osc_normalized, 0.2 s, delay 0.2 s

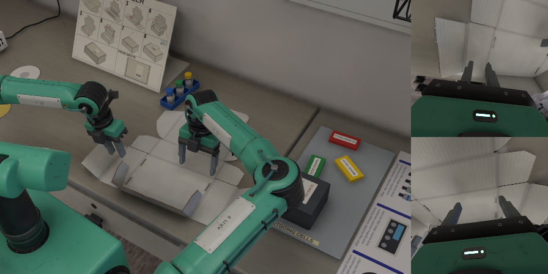R 578 19 50, -23 -2 -97, 16 -99 -2, 90. L 467 231 81, 7 -13 -99, 15 -98 14, 29. Base. Camera -154 -634 1177, 53 45 -72, 60 -80 -5

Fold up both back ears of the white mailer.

[0.127, -0.202, 0.027, 0.051, -0.137, 0.003, -0.31, 0.271, 0.019, -0.058, 0.036, 0.034, 0.000, -0.32, 0.000, 0.000, 0.000]
